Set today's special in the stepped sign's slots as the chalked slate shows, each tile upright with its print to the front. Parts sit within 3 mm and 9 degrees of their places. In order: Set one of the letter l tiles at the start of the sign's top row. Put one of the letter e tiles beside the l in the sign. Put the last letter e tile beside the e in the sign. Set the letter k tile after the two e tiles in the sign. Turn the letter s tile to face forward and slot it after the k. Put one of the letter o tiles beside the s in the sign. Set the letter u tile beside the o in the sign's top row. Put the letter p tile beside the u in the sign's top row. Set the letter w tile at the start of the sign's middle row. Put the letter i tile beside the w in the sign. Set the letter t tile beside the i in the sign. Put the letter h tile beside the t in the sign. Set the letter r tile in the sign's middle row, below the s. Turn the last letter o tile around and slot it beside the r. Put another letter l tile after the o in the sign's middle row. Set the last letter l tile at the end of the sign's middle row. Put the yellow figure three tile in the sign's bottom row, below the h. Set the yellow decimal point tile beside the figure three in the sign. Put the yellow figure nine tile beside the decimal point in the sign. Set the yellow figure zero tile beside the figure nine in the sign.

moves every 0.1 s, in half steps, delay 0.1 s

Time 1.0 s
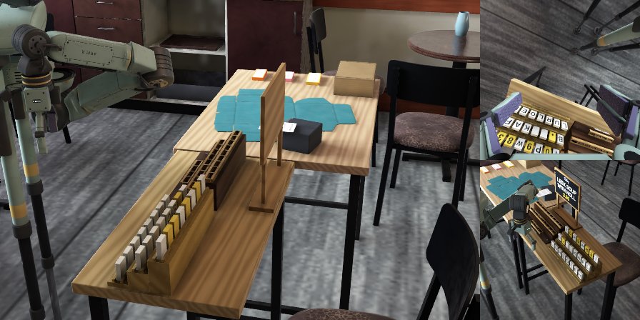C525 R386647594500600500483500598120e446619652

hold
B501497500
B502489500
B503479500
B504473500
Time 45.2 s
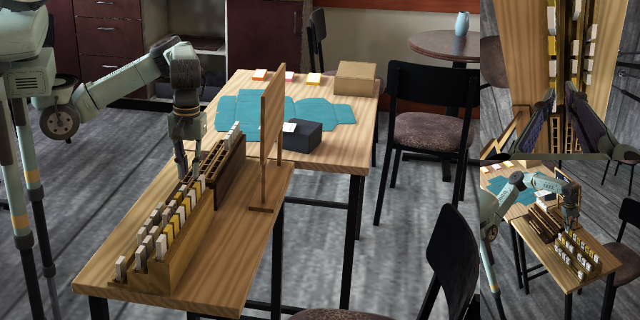C525 R470667595500600500403500524019e454620683

R456520472e516526479
R455528470e521538475
R468538477
R483538488
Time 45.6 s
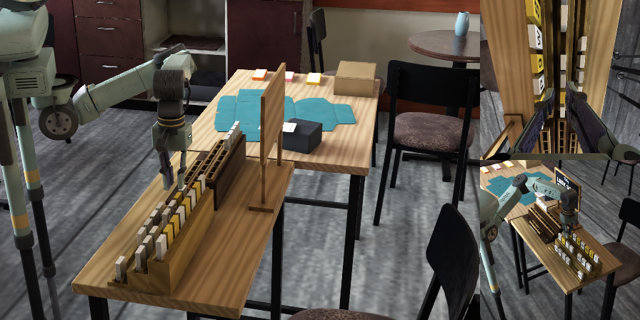C525 R461672589500600500403500524019e456624678

R495530497
R499524498
R500516500
R500510500
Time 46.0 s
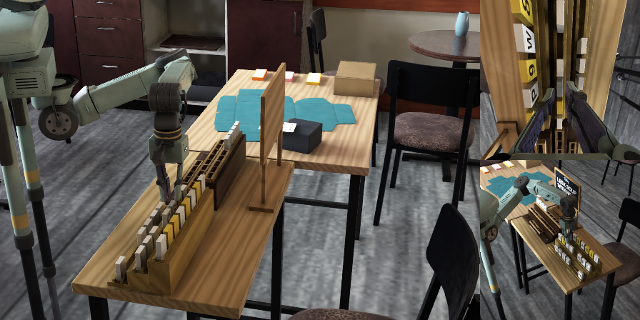C525 R460678588500600500403500524019e458627677

hold
hold
hold
R500508500
R500518500
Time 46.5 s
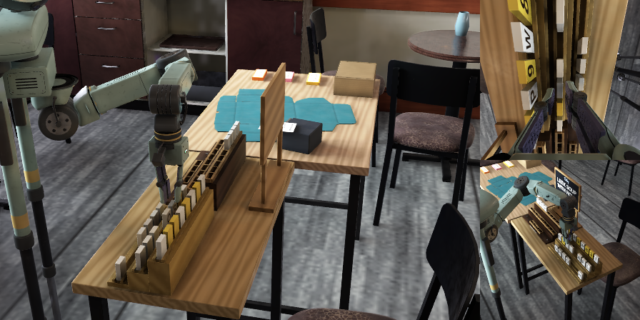C525 R460679588500600500403500524019e458627677

R500524500
R500526500
R500520500
R500512500
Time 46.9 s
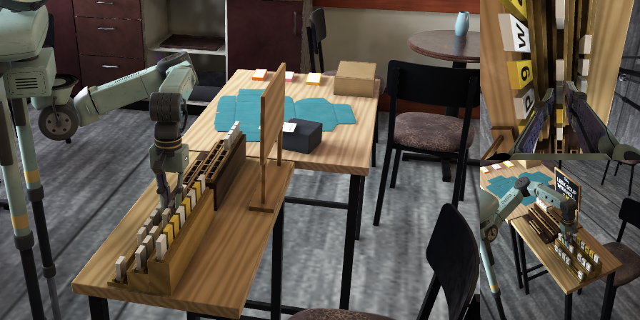C525 R460684588500600500403500524019e459629678

R500506500
hold
hold
R500500500500500500491
hold
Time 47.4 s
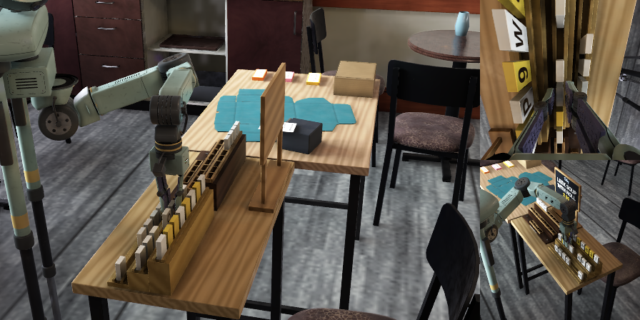C525 R460686588500600500403500524019e459630678

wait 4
R500500500500500500497
hold
hold
hold
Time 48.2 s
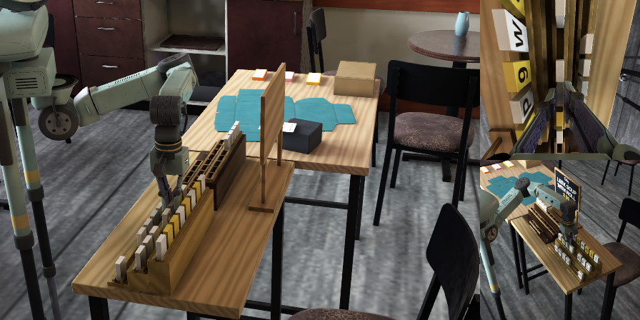C525 R460686588500600500403500524012e459630678

hold
hold
hold
R500490500
R500478500500498500500
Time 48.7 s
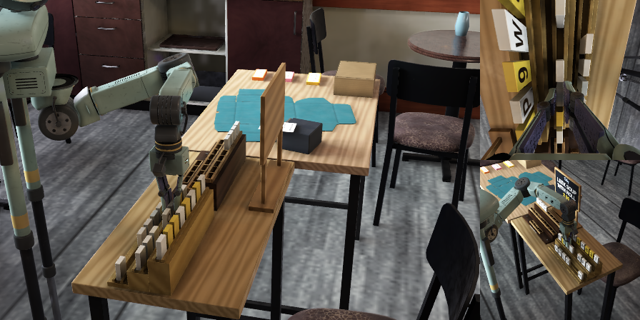C525 R460685588500600500403500524012e459630678

R500462500500490500500
R501450502500478500500
R504442507500460500500
R507440515500442500500e485466510
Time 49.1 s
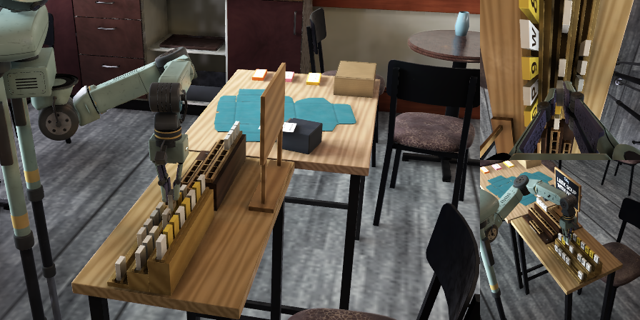C525 R460676588500600500401500512012e457626678

R513446528500428500500e491488520
R520460543501424502500e488490536
R526472554501418502500e480478548
R524480558500418500500e482488551
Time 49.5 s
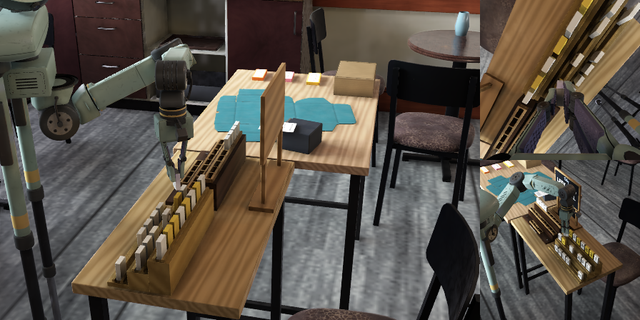C525 R463667594500600500406500467012e454621682

R524488558500420500500e487504550
R530494561500418500500e481498552
R528498562500420500500e474486550
R528498562501418502500e483504548
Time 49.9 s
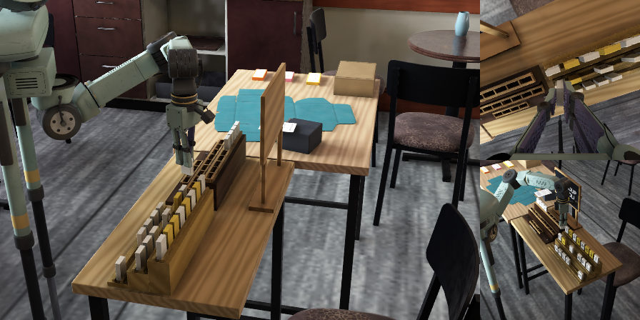C525 R470663608500600500449500414012e450620694

R527498561501418502500e483508545
R528500560500420500500e473494543
R527500561502420499500e473494540
R527498561503420500500e482508538
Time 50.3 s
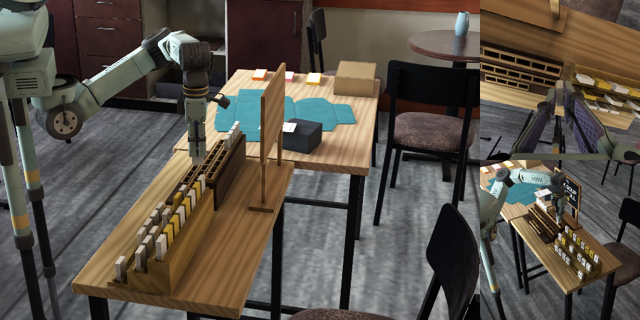C525 R476663622500600500509500400012e445619704

R528500560501420502500e479502538
R527502561500418500500e470488535
R526502559500420500500e471494534
R527502561500420500500e483512532
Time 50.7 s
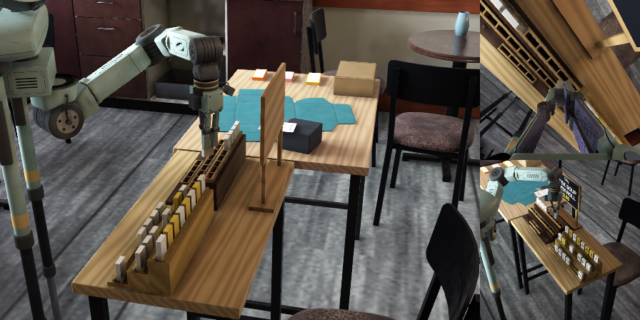C525 R481663635500600500565500424012e440619713

R528508560500426500500e481510531
R527514558502436499500e478500526
R522522549503452500500
R516528536500470500500
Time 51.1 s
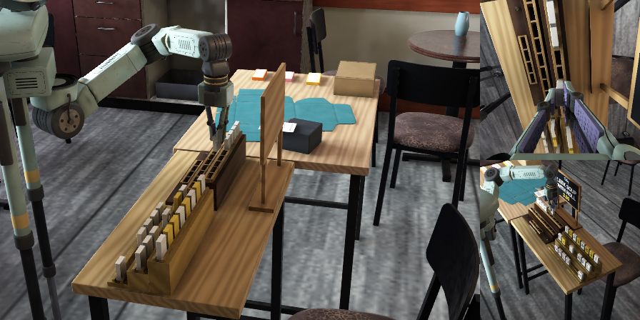C525 R487666648500600500594500467012e435620719

R508528519500486500500
R502524509
R500518500
R500512500
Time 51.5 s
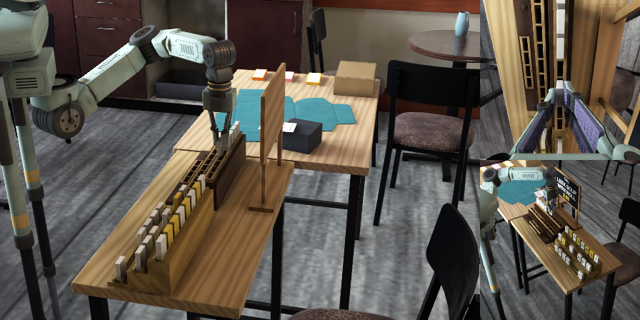C525 R489671652500600500597500476012e434622722

hold
hold
hold
R502504499
R502510499
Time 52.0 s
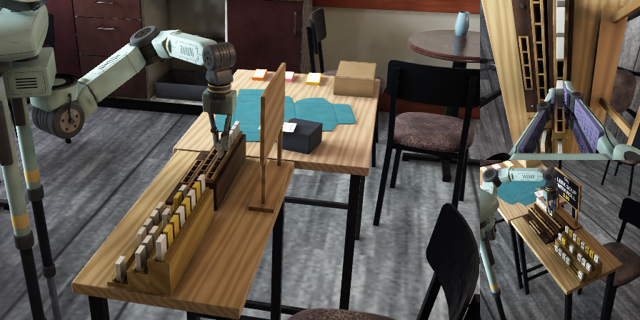C525 R489672652500600500597500476012e434622722

R500514500
R500516500
R500516500
R500514500
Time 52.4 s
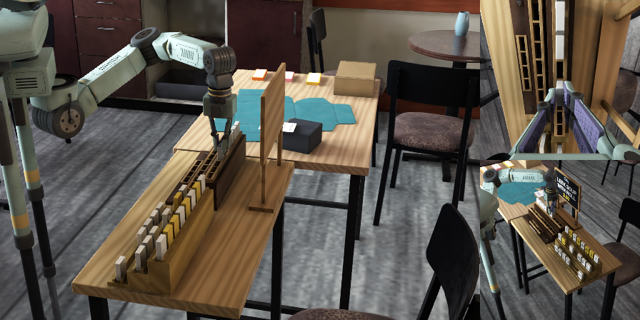C525 R489676652500600500597500476012e434624723

hold
R500502500
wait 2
R500500500500500500507
hold
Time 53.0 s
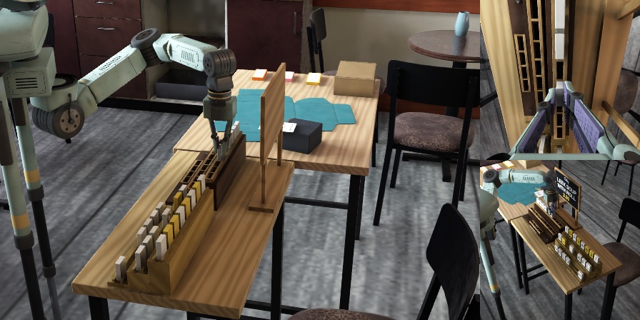C525 R489677652500600500597500476012e434624723

hold
hold
hold
hold
R500490500
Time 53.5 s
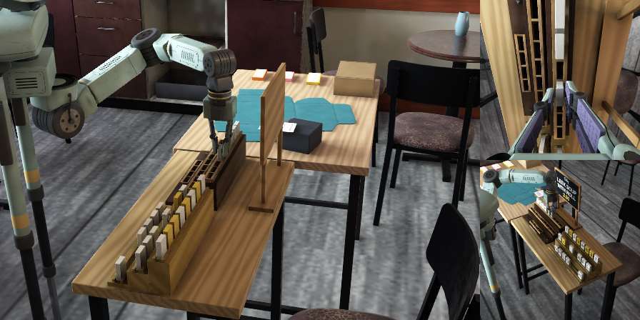C525 R489677652500600500597500476019e434624723

R499478498500502500500
R496464495500510500500
R493456488500522500500
R482462466500540500500
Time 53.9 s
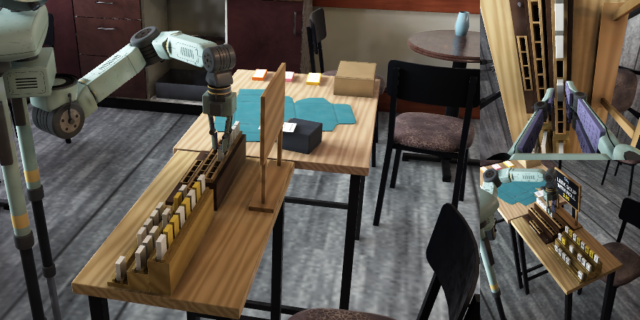C525 R489672652500600500596500473019e434622722

R468478443500558500500
R460494429500572500500
R459502428500578500500e537520467
R460508429500580500500e540526464
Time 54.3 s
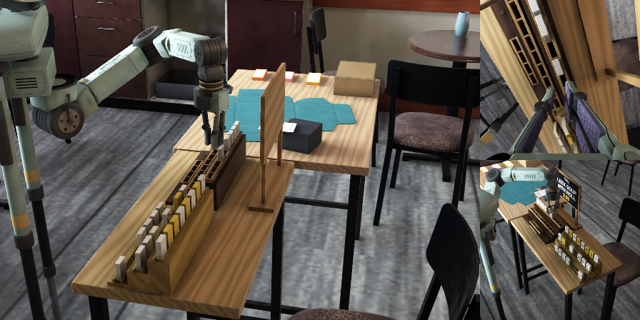C525 R484667643500600500582500443019e438622717

R460512429500580500500e541528461
R459512428498582501500e540524454
R460512429498580501500
R461512431500580500500
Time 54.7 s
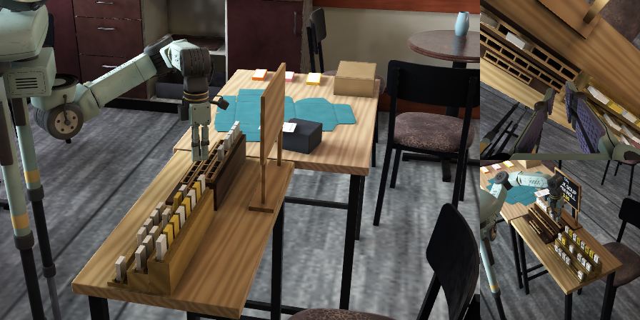C525 R474669625500600500526500404019e447627709

R461512428500582500500
R460512429500580500500
R460512429498580501500
R460512429498578501500e518496441
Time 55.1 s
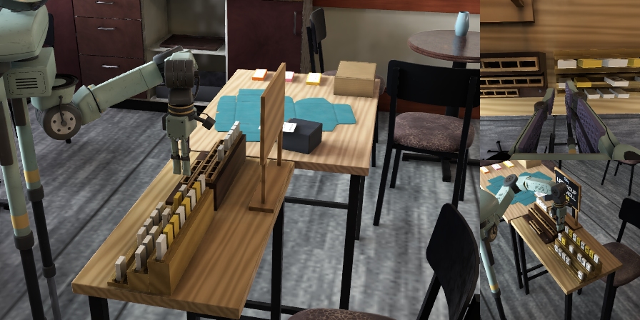C525 R466671611500600501473501404019e454631696

R460512429499580498500e516492438
R460512429499582498500e518506433
R460514429498582501500e520520427
R460516429498582501500
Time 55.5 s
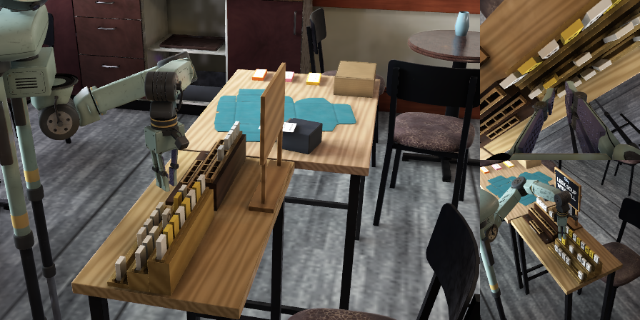C525 R456674594501600500418501442019e458631682

R461516431500578500500
R461520431500572500500e504502429
R464524434497564500500e497490437
R469530447497548500500
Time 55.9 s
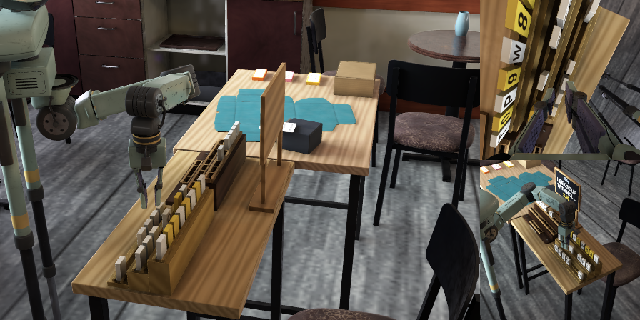C525 R448678578500600501400500498019e461634665

R479536465500530500500
R490532482498514501500
R498526494
R501518502
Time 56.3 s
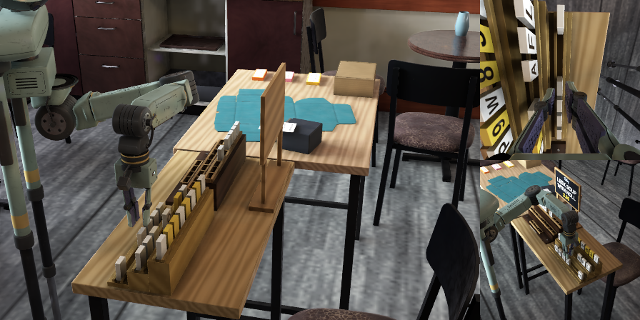C525 R443685570500600500403500524019e461636657

R500512500500500500500
hold
hold
hold
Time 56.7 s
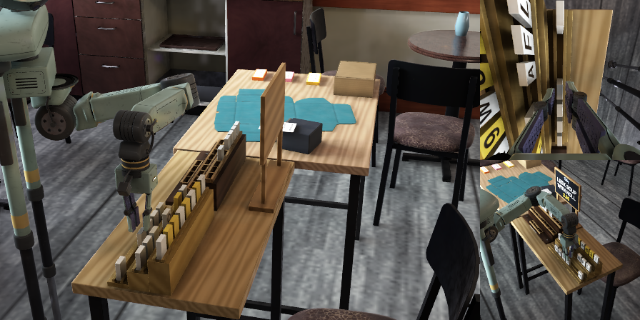C525 R443688570500600500403500524019e462638657

R501508502
R501518502
R500526500
R500526500
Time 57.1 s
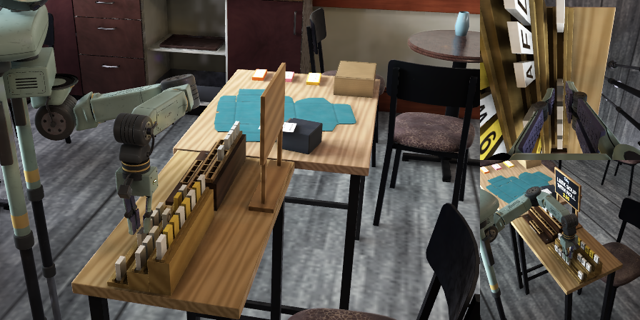C525 R443691570500600500403500524019e462639658

R500520500
R500512500
R500506500
hold
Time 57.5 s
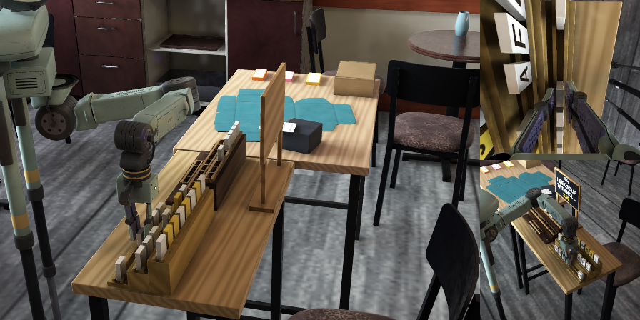C525 R443694570500600500403500524019e462641658

hold
R500498500500500500491
hold
hold
hold
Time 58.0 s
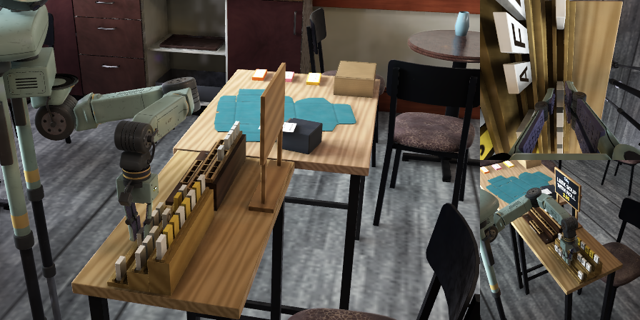C525 R443694570500600500403500524014e462641658

hold
hold
R500490500500500500497
R500480500
R500464500
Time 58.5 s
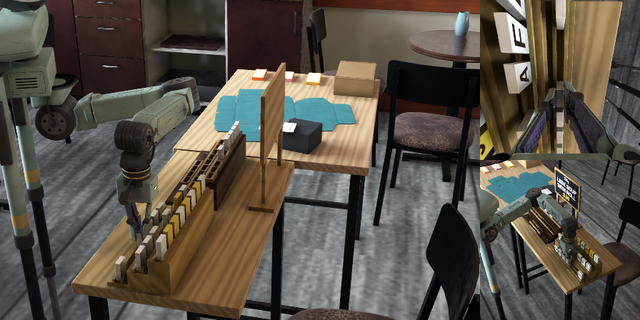C525 R443694570500600500403500524012e462640658

R501450502
R507440512
R516436528
R531442553
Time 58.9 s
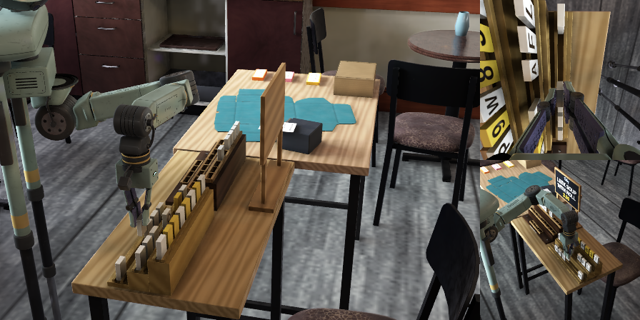C525 R443685570500600500403500524012e461635659

R546454574
R552468584
R553478586e487488588
R555482589e477476592
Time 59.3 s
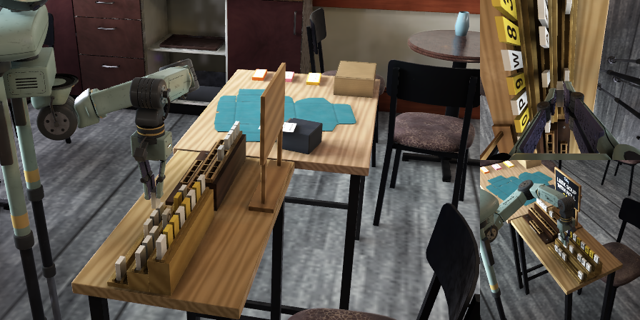C525 R452673585500600500403500524012e460632673

R553484589
R551486587
R554486588
R555484589e469492572
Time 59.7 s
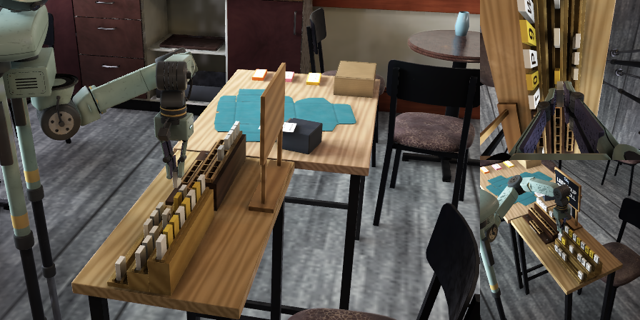C525 R464669605500600500403500524012e455630692

R553484586e461476566
R553486586
R553488586
R550496583
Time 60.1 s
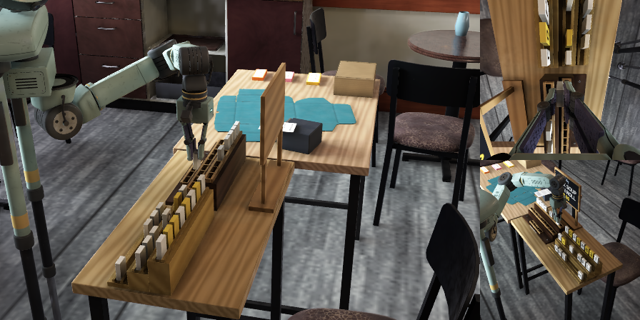C525 R475666624499600500403500524012e448628707

R544502572e472496541
R534514557e470482533
R523522538e481494524
R512526518e493508514
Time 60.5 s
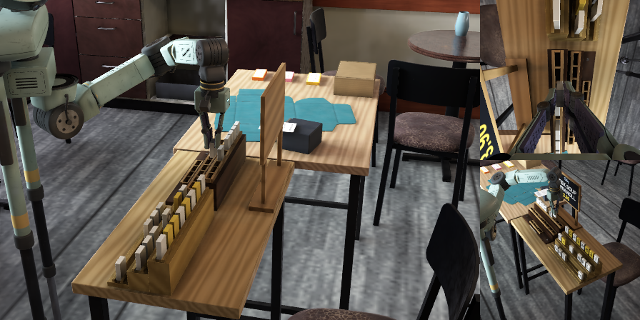C525 R485667640499600500403499524012e442628716

R504524505
R500518500
R500510500
hold
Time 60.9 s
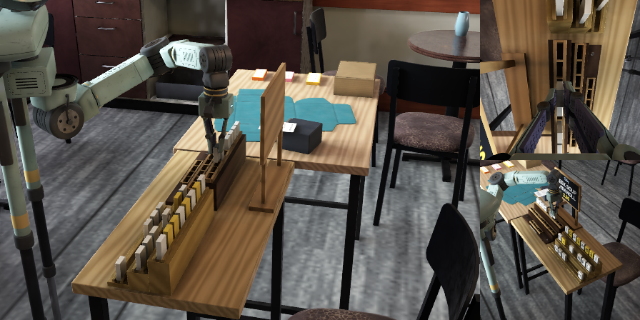C525 R487671642499600500403499524012e441630718

R500502500
hold
hold
R500504500
R500508500
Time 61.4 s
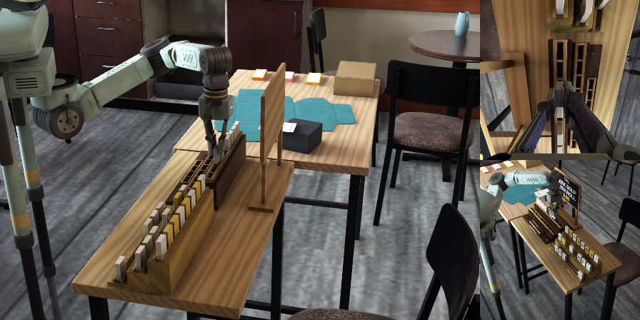C525 R487672642500600500403500524012e441630718

R500514500
R500516500
R500516500
R500512500499500498500
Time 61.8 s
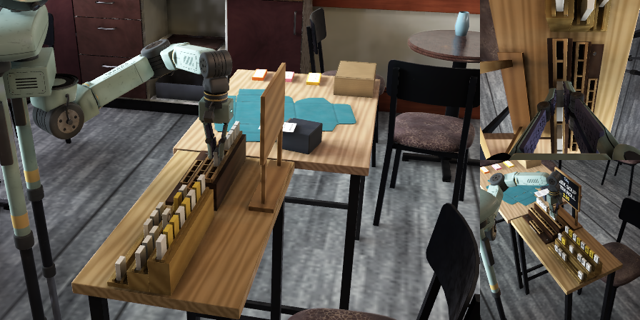C525 R487675642499600500403499524012e442632718

R500506500
hold
hold
R500500500500500500507
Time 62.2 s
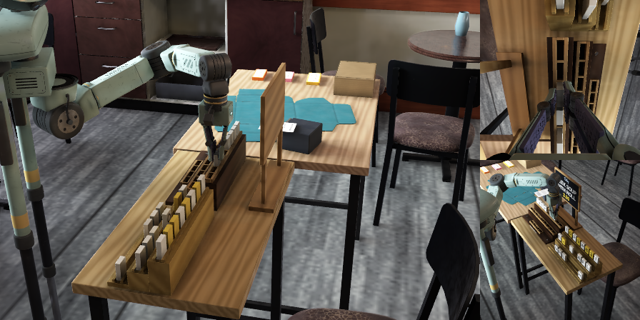C525 R487677642500600500403500524012e442632719

hold
hold
hold
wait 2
R499490498
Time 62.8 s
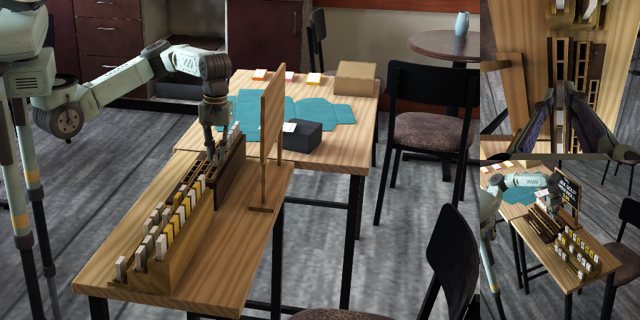C525 R487677642500600500403500524019e441632719

R499478498
R497466497
R492458491
R473468470
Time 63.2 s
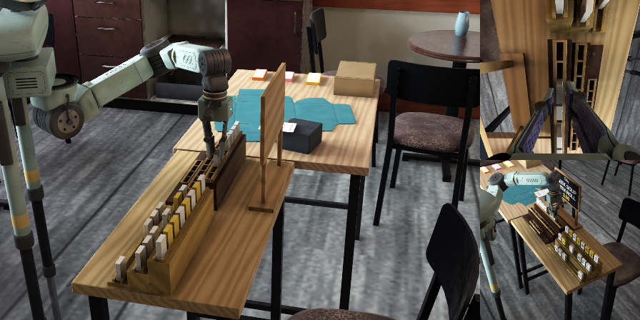C525 R486672642500600500403500524019e441630718

R454484447
R441504432
R436514426
R433522423
